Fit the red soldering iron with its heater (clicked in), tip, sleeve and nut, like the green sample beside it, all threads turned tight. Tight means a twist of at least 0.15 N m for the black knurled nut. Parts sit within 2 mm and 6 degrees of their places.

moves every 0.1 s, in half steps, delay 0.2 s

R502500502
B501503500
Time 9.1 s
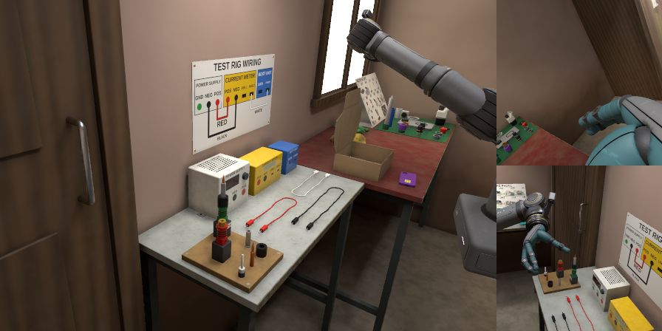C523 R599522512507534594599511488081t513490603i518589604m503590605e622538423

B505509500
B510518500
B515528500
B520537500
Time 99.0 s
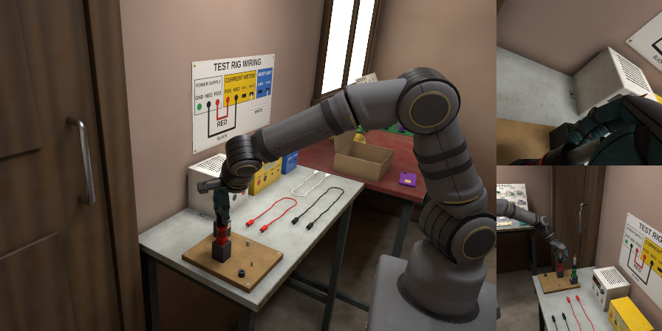C523 R491606428501600500462500592028t513519604i521559605m506560605e571526386

R502496498500404502500
R500498500500416502500
R500498502500418502500
R500498500498416502500
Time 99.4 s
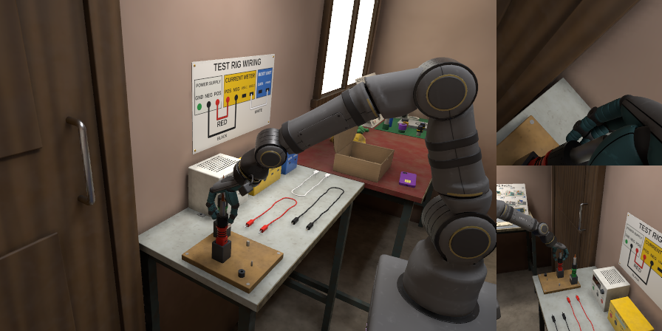C523 R491606428501600500412501548029t513519604i521560605m506560605e581522393

R498496500498414502500
R498496498498402502500
R496496497498386502500
R498496498496374501500
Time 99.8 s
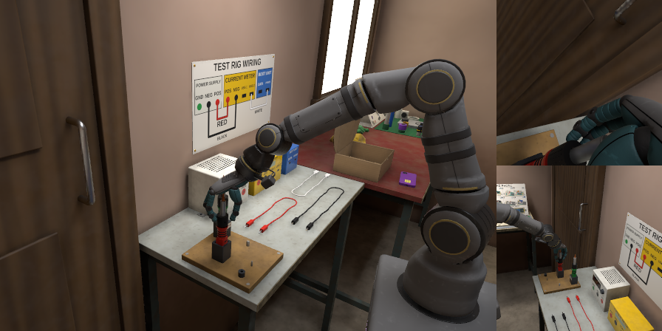C523 R491606428501600501400502497029t513519604i521560605m506560605e583523403

R498496498496368501500
R502498500496368501500
R502500500498368500500
R502500500498368500500
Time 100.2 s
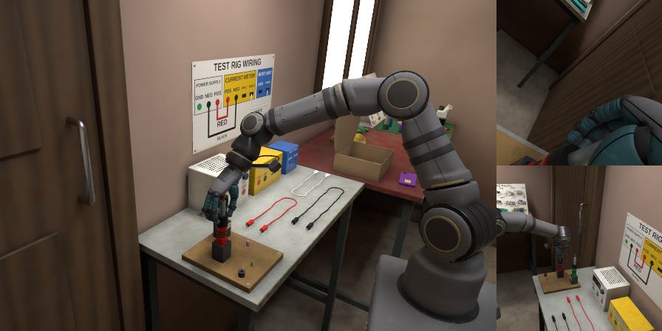C523 R491606428500600501431501428029t513519604i521560605m506560605e578531419

R502500498498368498500
R504502499498384498500
R505502497500410498500
R505502497500444498500
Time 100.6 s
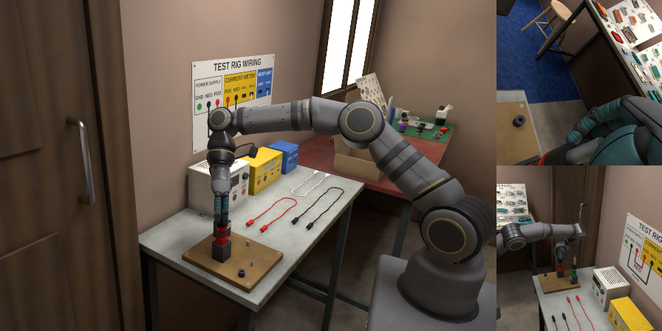C523 R491605428499600500506500400029t513519604i521560605m506560605e562548427

R505500497
R505500497500492498500
R505500497
hold
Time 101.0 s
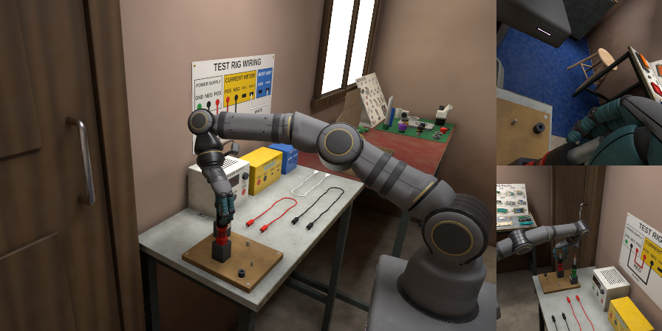C523 R491606428500600500539500408029t513519604i521560605m506560605e552559423

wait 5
R503500495500504500500t500503500i499497500m500496500
R503500495500510500500t500505500i499495500m500495500
R505500497500530500500t500505500m500495500
R504500499500552500500t500499500i500495500m500495500
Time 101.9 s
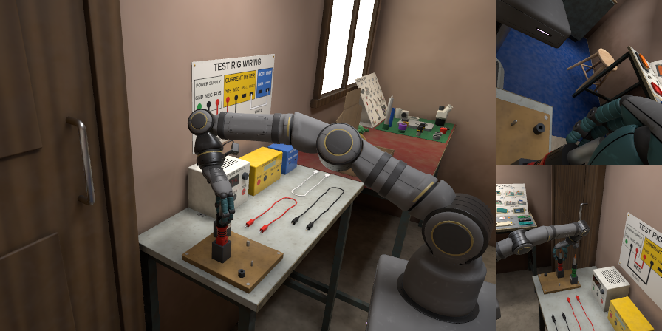C523 R491606428500600500538500407026t513520604i520558605m506558605e552560423

R505498497500582500500t501503499i500499499m500499499
R503500496500602502500t501508498i500498499m500497498
R502500498500616502500t502511497
R502498498500622502500t501509498
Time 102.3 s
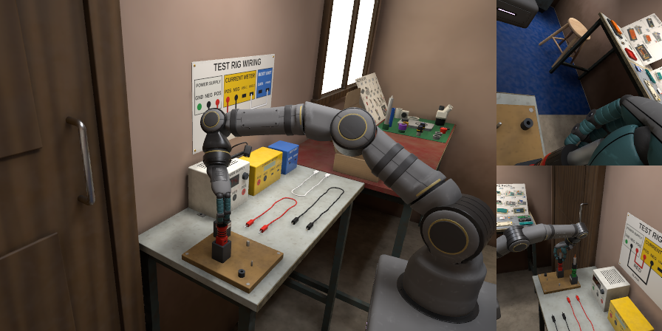C523 R491606428500600500502500400023t512520604i520555605m506556605e559552426

R503498496500624500500m499496499
R503498496500624500500i499498500
R501500496500622500500
R502500498500620502500
